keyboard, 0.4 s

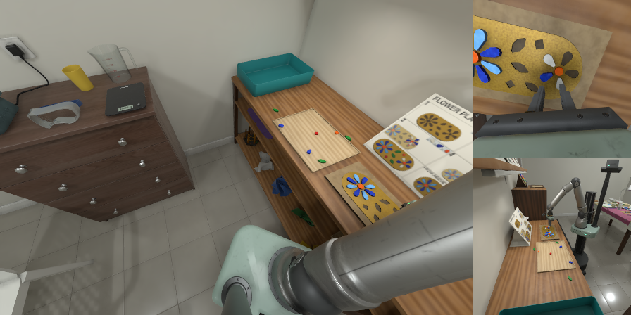R 563 589 110, 0 100 0, 63 0 -77, 29. Base. Camera 640, 0 82 57, 100 0 0

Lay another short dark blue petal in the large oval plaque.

> a50 r15 w86 e7
